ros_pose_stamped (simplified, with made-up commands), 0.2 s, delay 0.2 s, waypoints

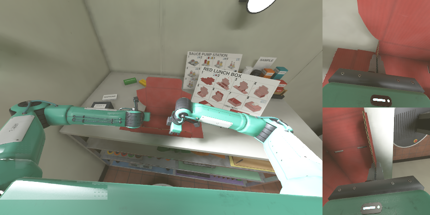R 450 -35 52, 2 19 -98, -100 6 -1, 2. L 568 138 56, 71 -5 -70, -6 -100 0, 2. Base. Head 3 47. Camera 133 5 599, 68 4 -74, 5 -100 0
right_pose: {position: {x: 0.4499, y: -0.0346, z: 0.0521}, orientation: {x: -0.684, y: 0.724, z: 0.064, w: 0.072}}
right_gripper: {position: 0.0025}
left_pose: {position: {x: 0.5676, y: 0.1380, z: 0.0563}, orientation: {x: 0.921, y: -0.029, z: 0.387, w: 0.013}}
left_gripper: {position: 0.0020}
base: {forward: 0.0000, left: 0.0000, turn_left: 0.000}
head: {pan: 0.054, tilt: 0.826}

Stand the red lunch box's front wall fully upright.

right_pose: {position: {x: 0.4494, y: -0.0350, z: 0.0510}, orientation: {x: -0.687, y: 0.721, z: 0.063, w: 0.066}}
right_gripper: {position: 0.0000}
left_pose: {position: {x: 0.5620, y: 0.1393, z: 0.0344}, orientation: {x: 0.890, y: -0.031, z: 0.454, w: 0.011}}
left_gripper: {position: 0.0000}
base: {forward: 0.0002, left: -0.0003, turn_left: 0.000}
